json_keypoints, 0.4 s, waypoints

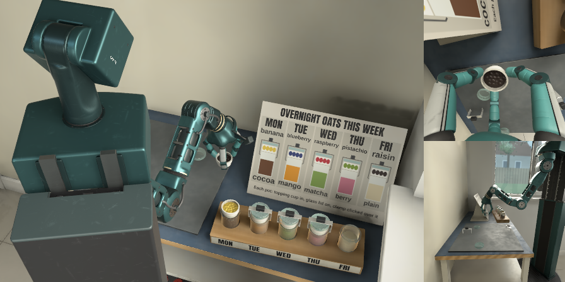R 463 -276 911, 4 -7 -100, -40 91 -8, 47, tips 0 -32 152, 28 16 152, -28 16 152. Base. Camera -588 -162 2012, 71 -5 -70, -9 -100 -2
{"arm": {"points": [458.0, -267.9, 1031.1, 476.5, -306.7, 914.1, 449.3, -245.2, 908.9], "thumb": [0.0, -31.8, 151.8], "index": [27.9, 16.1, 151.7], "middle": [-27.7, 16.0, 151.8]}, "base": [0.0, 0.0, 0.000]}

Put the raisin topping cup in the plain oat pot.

{"arm": {"points": [357.3, -343.9, 1057.6, 356.0, -378.5, 939.6, 357.4, -325.6, 936.0], "thumb": [0.0, -25.4, 150.0], "index": [18.0, 10.7, 148.3], "middle": [-18.2, 10.9, 148.4]}, "base": [0.1, 0.0, 0.000]}
